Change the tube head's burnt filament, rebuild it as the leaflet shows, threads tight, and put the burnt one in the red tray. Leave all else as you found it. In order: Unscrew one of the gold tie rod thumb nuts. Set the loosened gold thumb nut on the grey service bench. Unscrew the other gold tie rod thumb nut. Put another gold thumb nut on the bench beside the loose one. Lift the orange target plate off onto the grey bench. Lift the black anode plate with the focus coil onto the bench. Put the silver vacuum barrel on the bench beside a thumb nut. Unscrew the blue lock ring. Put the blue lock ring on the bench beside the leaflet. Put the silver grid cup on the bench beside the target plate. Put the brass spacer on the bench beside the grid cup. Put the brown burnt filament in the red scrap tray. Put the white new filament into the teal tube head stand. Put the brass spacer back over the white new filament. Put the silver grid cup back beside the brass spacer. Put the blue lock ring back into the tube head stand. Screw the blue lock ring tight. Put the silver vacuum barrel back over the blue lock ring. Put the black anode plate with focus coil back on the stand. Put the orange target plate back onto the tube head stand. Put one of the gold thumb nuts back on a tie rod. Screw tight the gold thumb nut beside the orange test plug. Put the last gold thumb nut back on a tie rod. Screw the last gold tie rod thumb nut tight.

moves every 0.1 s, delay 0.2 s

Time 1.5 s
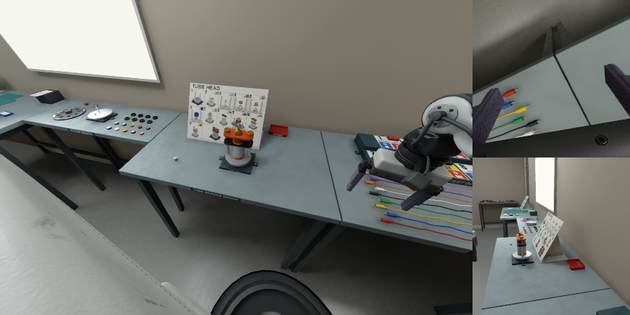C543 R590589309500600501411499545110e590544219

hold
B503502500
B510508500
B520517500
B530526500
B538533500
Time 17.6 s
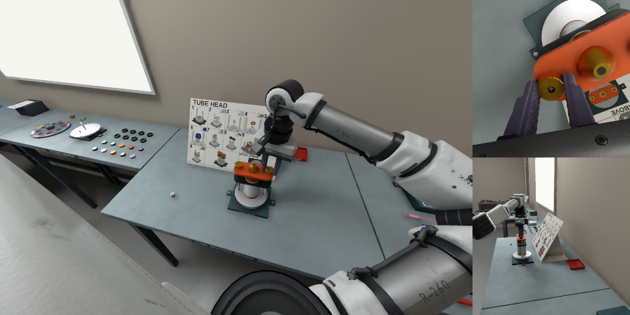C543 R525593333500600500407500537026e591553273

R500500500500445499500
R500500500500464500500
R500500500500485500500
hold
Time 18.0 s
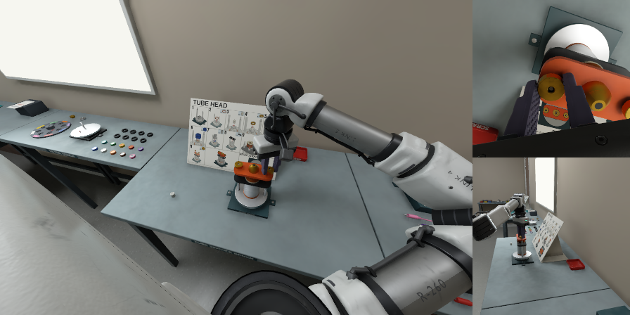C543 R525592333500600500407500463026e591554274

hold
R500500500500502500510
R500500500500507500509
R500500500500525500500
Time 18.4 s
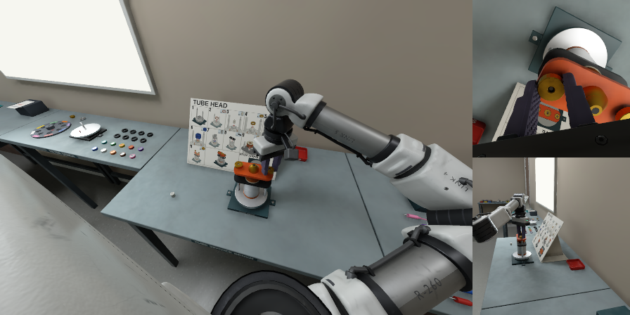C543 R525593333500600500409500458026e591556275

R500500499500545500500e496476489
R500499499500556500500
R500499500500559500500
R500500501500559500500e496485494
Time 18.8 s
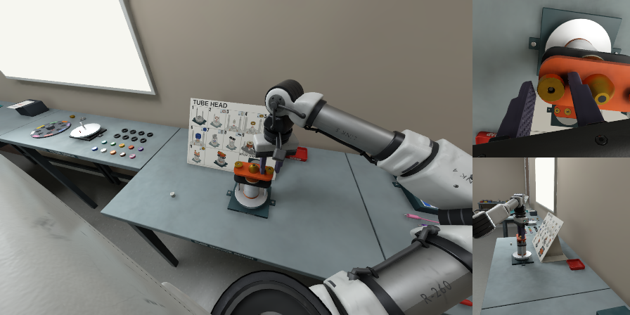C543 R525593333500600500400500498036e591552273

R500500500500559500500e498493497
R500500500501559500500e500501500
R500500500501559500500e501502500
R500500500500558500500e500500500
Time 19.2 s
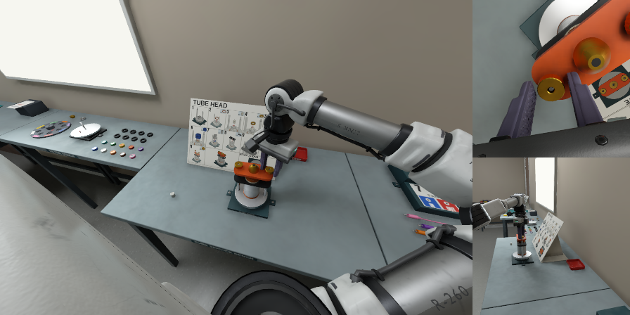C543 R525592333500600500437500578035e589544269

R500500500500558500500e500501501
R500500500500559500500e500499499
R500500500501559500500e500501500
R501500500500559500500e501502500
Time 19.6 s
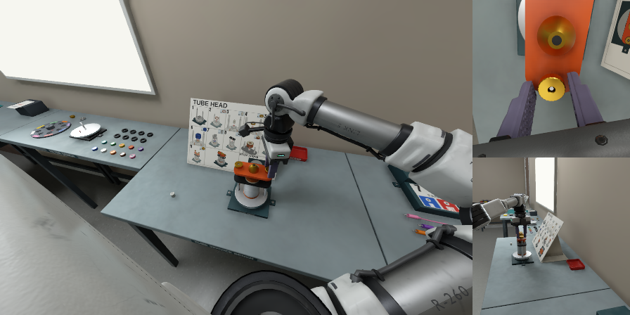C543 R525592333500600500513500599035e589545269

R500500500500559500500e500500500
R500500500500559500500e500501501
R500500500501559499500e498495498
R500500500501559500500e499498499
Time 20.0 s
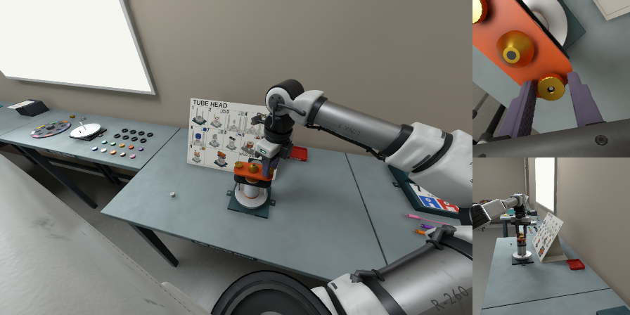C543 R525592333500600500581500559035e589545269

R500500500500559500500e499496498
R500500500500559500500e500501501
R500500500500559500500e501505503
R500500500501558500500e500499499
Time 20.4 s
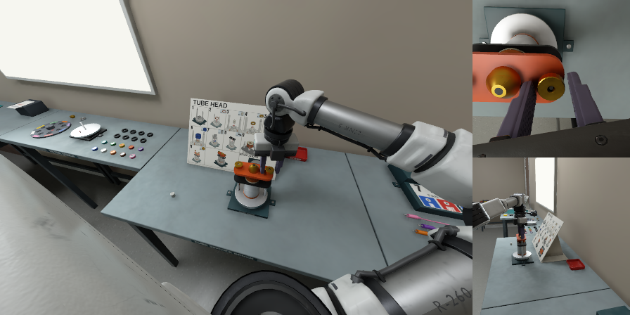C543 R525592333500600500598500482035e589544269

R500500500500558500500e500499500
R500500500500559500500e499497499
R499500500500559500500e500500501
R500500500500559500500e500500500
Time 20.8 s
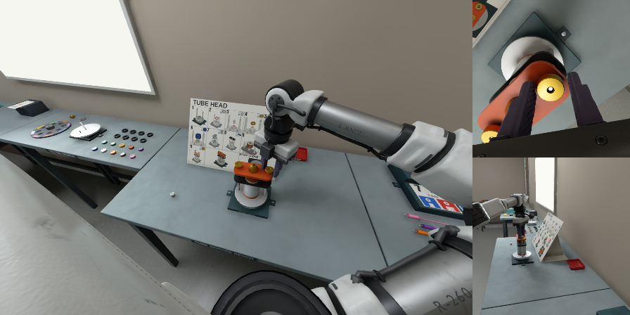C543 R525593333500600500563500423035e589544269

R500500500500555500500e500500500
R500500500500537500500
hold
hold
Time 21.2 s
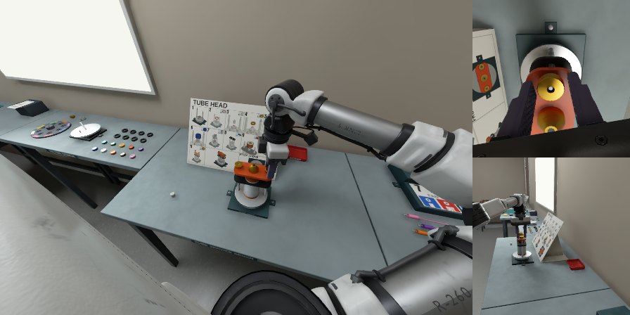C543 R525593333500600500491500400035e589544269

hold
R500500500500499500465
R500500500500498500500
R500500500500495500500
R500500500500490500500
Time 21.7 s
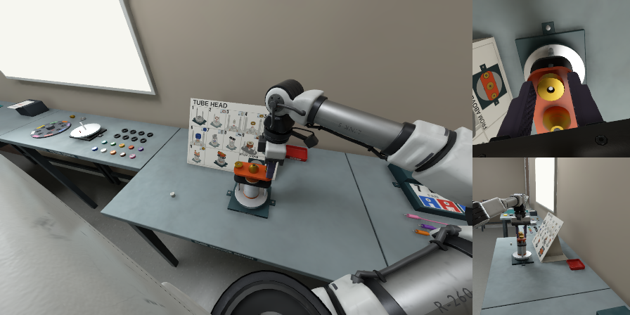C543 R525592333500600500486500401035e589543269

R500500500500473500500
R500500500500455500500e506524511
R500500500500444500500
R500500500500442500500e504520509
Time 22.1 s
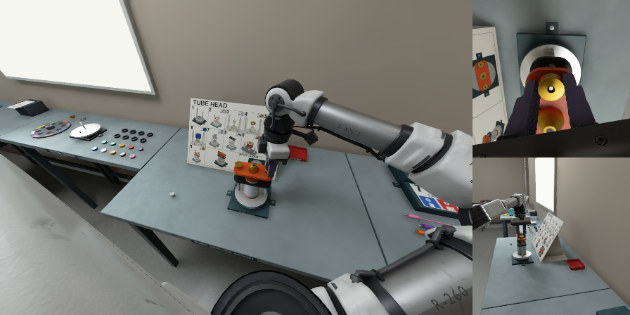C543 R525592333500600500511500401027e589545269

R500500500500442500500e501509505
R500500500499442500500e499497500
R500500500499441500500
R500500500500441500500e500499499
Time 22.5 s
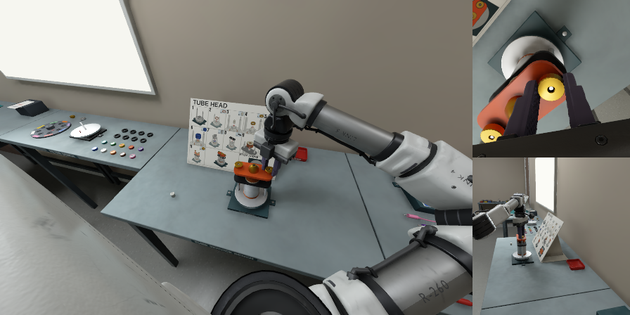C543 R525593333500600500579500438027e591553273

R500500500500441500500e500499499
R500500500500442500500e499495498
R500500500500442500500e499497499
R500501500500442500500e500500500
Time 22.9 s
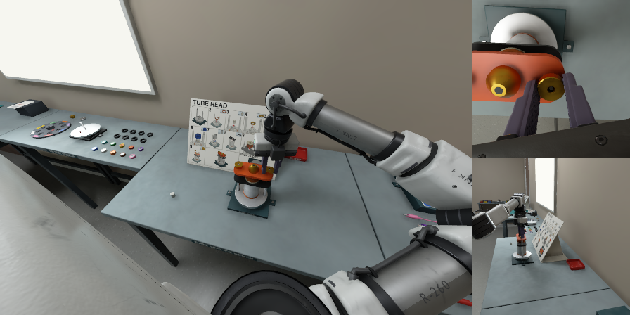C543 R525592333500600500597500524027e591553273

R500501500500441500500e499500501
R500501500500441500500e500503502
R500501500500441500500e499497499
R500501500500442499500
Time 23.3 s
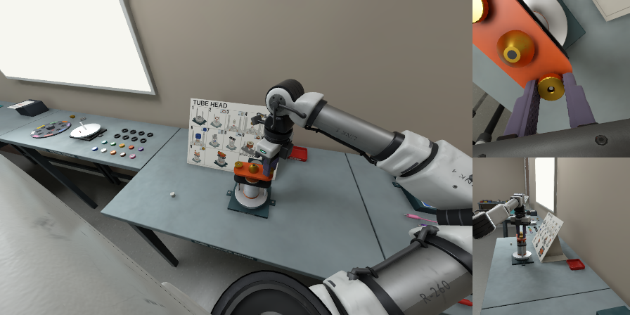C543 R525592333500600500550500587027e591553273

R500501500500442499500e500501501
R500501500499441500500e500501501
R500501500499441500500e499495498
R500501500499441500500e500501501
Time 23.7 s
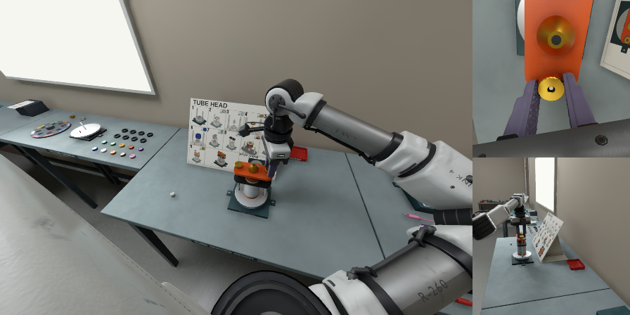C543 R525592333500600500482500598027e591554273

R500501500499442500500e500501501
R500501500499442500500e500499500
R500501500499441499500e500500501
R500501500499441499500e500500501
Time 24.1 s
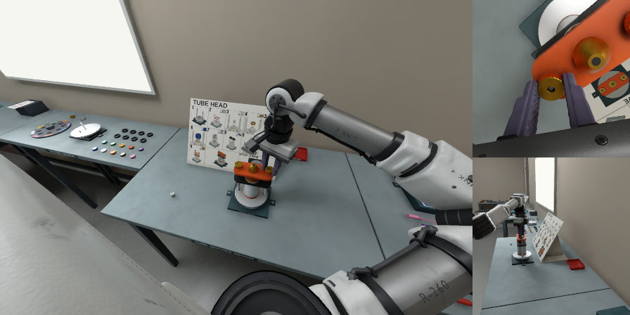C543 R525592333500600500412499547027e591553273

R500501500499441499500e500503503
R500501500500445500500
R500501500500464500500
R500501500500485499500
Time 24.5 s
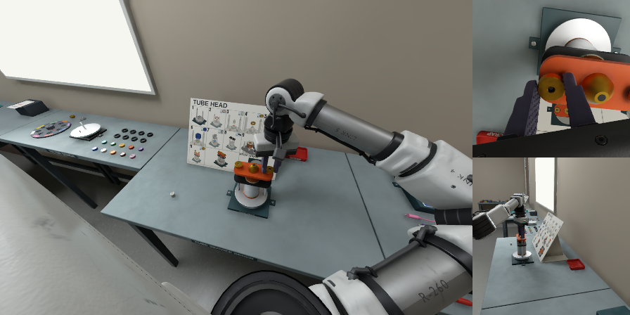C543 R525592333500600500405500470027e591555274

hold
hold
R500501500500502500510
R500501500500507500509
R500501500500526500500e498486494
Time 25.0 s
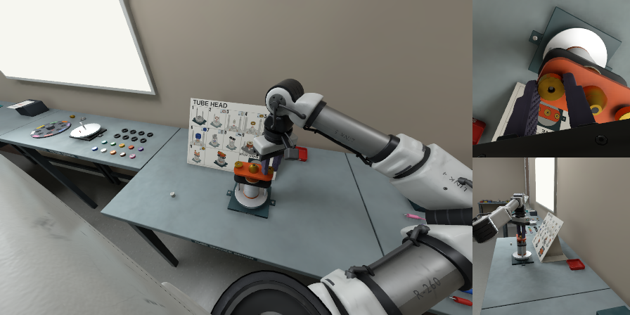C543 R525592333500600500410500457027e591557275

R500501500500545500500
R500501500500557500500
R500500500500559500500
R500500500500559500500e495480491
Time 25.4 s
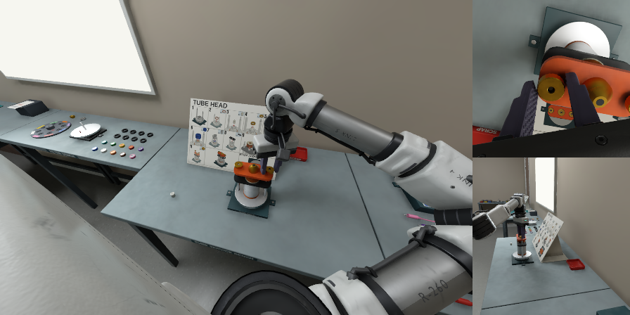C543 R525593333500600500400500497036e590550272

R500499500500559500500e496487494
R500500500500559500500e499498499
R500500500501559500500e500499499
R500500500501559500500e501501500
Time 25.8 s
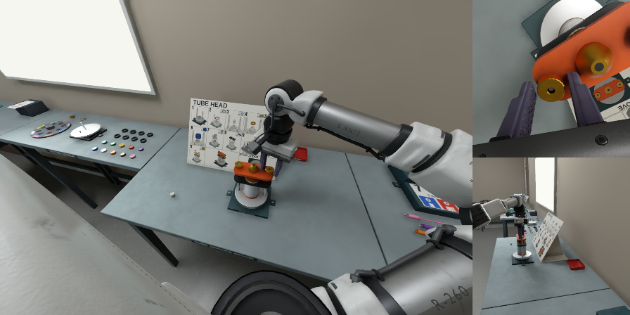C543 R525592333500600500430500571036e589544269

R501500500500559500500e501501500
R500500500500558500500e499499500
R500500500500558500500e500502501
R500500500501559500500e500500499
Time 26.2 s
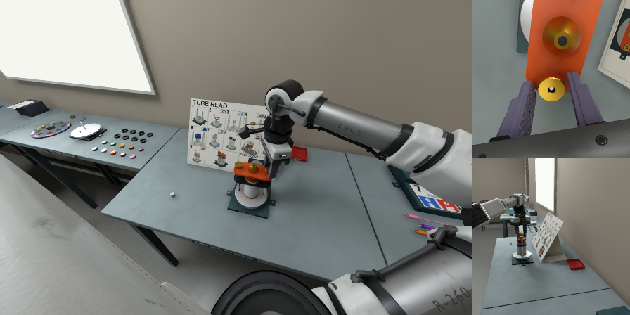C543 R525593333500600500493500600036e589544269

R500500500501559500500e500501500
R500500500500559500500e500501501
R500500500500559500500e499498500
R500500500500559500500e500501501
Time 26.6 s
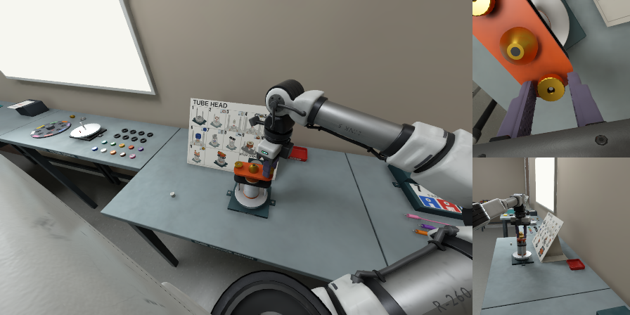C543 R525593333500600500567500574036e589544269

R500500500500559500500e499499500
R500500500500559500500e500501501
R500500500500559499500e500500501
R500500500500559500500e500499500
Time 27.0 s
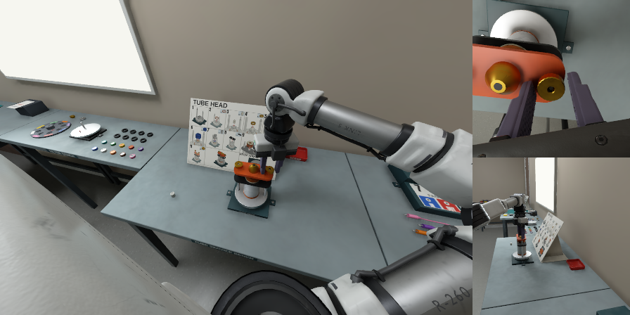C543 R525592333500600500600500502036e589544269

R500500500501558500500e501501499
R500500500501559500500e500499499
R500500500500559500500e500501501
R500500500500559500500e500501501
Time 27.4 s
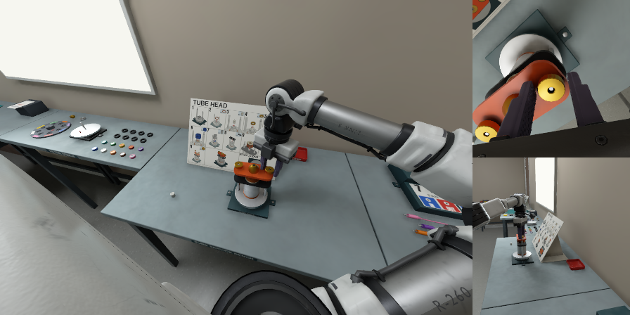C543 R525593333500600500571500429036e589544269

R500500500500555500500e500500500
R500500500500536500500
R500500500500515500500
R500500500500503500500
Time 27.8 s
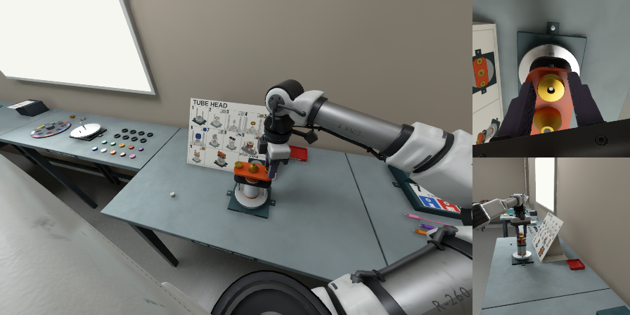C543 R525592333500600500491500400036e589544269

hold
hold
R500500500500498500464
R500500500500497500500
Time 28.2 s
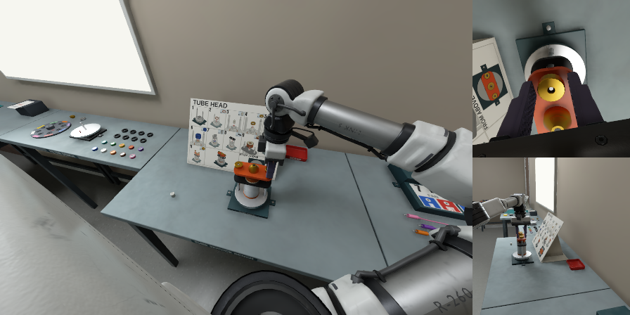C543 R525593333500600500485500401036e589543269

R500500500500495500500
R500500500500491500500
R500500500500473500500
R500500500500455500500e506524511
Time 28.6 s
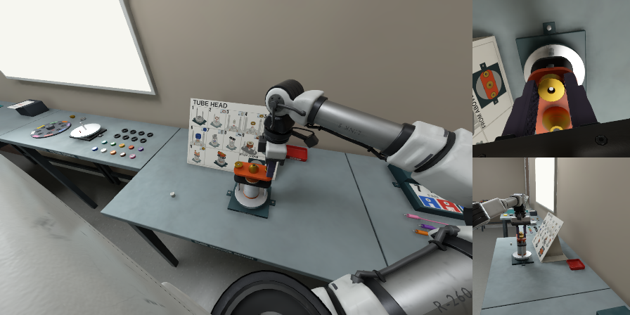C543 R525593333500600500490500401026e589544269

R500500500500444500500
R500500500500442500500e502514507
R500500500499442500500
R500500500499442500500e500500501
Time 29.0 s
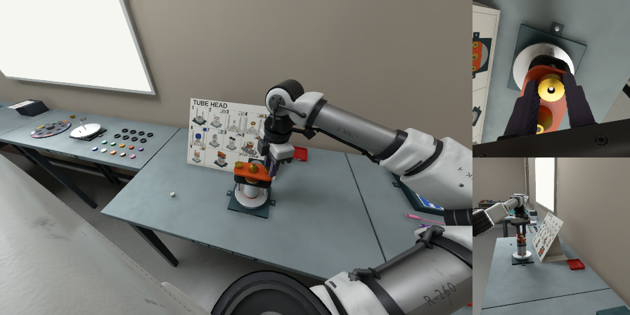C543 R525593333500600500549500413026e591553273

R500500500500441500500e500500500
R500500500500441500500e499495498
R500500500500442500500e500502501
R500500500500442500500e500500500
